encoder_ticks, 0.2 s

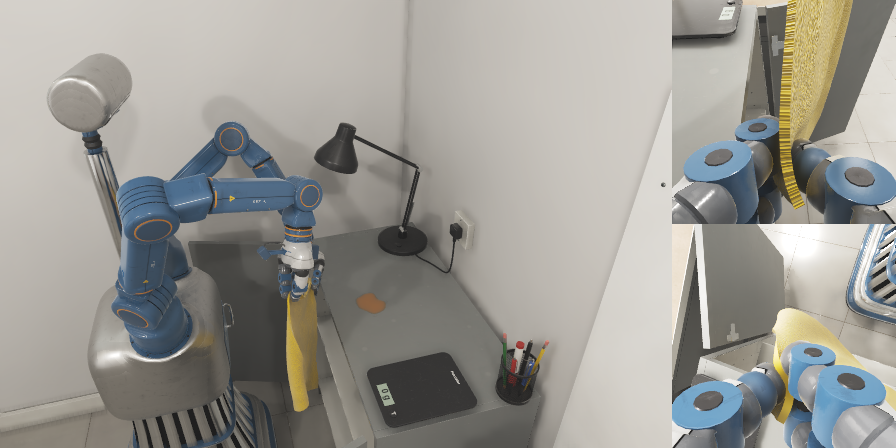R joints 30 10 40 104 -40 91 -81, 364 -291 1061, -20 -30 -93, -22 94 -25, 0, tips 0 -9 117, 15 8 119, -17 7 119. L joints -7 45 -3 112 71 49 -56, 436 -69 880, -3 -89 -45, -100 2 3, 0, tips 0 9 117, 16 -7 119, -17 -9 120. Torso joints 90. Camera 273 -1136 1760, 19 82 -53, 97 -24 -4
2393,2159,2501,3232,1596,3080,1122,0,0,-9,117,15,8,119,-17,7,119,1967,2560,2009,3324,2851,2604,1412,0,0,9,117,16,-7,119,-17,-9,120,90

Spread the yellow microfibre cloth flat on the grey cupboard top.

2378,2258,2481,3197,1509,3081,1104,0,0,2,109,15,0,116,-15,0,116,1916,2523,1957,3322,2732,2613,1515,0,0,-2,109,16,-1,116,-15,-1,115,90
